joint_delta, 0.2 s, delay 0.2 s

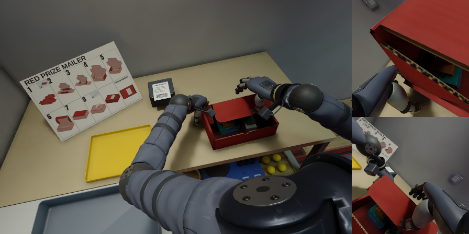R joints 18 14 -45 121 -12 -73 38, 506 -10 186, 39 9 -92, 89 21 40, 69, tips 15 4 125, 21 88 125, 4 89 125, -12 89 122, -27 89 109. L joints 44 32 -60 76 61 -39 -10, 619 121 48, 9 -8 -99, -73 67 -12, 69, tips 15 -5 125, 24 -88 125, 6 -88 125, -10 -40 66, -22 -39 59. Torso joints 781. Base. Camera 39 307 739, 66 -9 -75, -27 -95 -13

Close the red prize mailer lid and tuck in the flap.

R511485505465545463484493t500504500i500498500m500498500r500496500l499499500 L500499500499501500499501t500500500i500500500m500500500r500500500l500500501 B500500500
